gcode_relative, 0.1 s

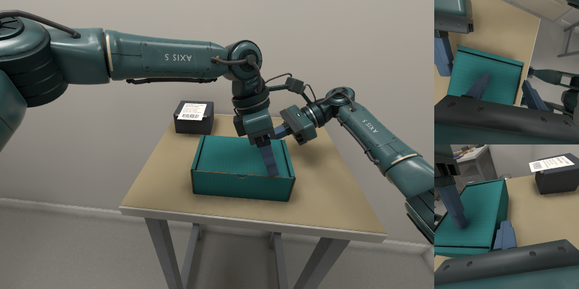R 587 -60 61, -18 85 -50, 98 21 0, 0. L 466 -62 95, -11 -38 -92, -99 -2 13, 69. Base. Camera 116 11 376, 81 10 -58, 12 -99 0

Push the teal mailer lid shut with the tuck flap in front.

T2 G91 G1 X0.0 Y0.0 Z0.0 A0.0 B0.0 C0.0 S68.9
